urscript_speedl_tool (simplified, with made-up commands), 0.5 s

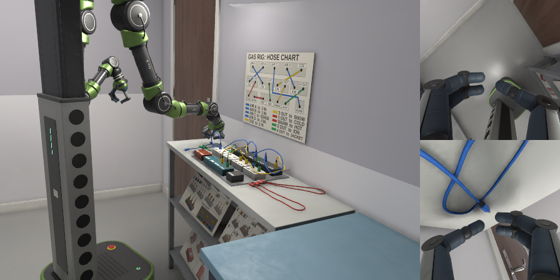R 24 451 1853, -21 78 59, -96 -28 3, 16, tips 0 -17 130, 12 16 130, -12 16 130. L -539 276 1966, -17 94 30, 94 24 -23, 16, tips 0 17 130, 12 -16 131, -12 -16 130. Base. Camera 1334, 1 24 97, 100 -3 0

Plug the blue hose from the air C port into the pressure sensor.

right: speedl(in_tool([0.015, -0.007, 0.014, 0.01, 0.00, 0.01]), a=5)
right: rq_move(222)
right: set_thumb([0.000, 0.000, 0.000])
right: set_index([0.000, 0.000, 0.000])
right: set_middle([0.000, 0.000, 0.000])
left: speedl(in_tool([0.000, 0.000, 0.000, 0.00, 0.00, 0.00]), a=5)
left: rq_move(222)
left: set_thumb([0.000, 0.000, 0.000])
left: set_index([0.000, 0.000, 0.000])
left: set_middle([0.000, 0.000, 0.000])
set_base([0.000, 0.000, 0.000])
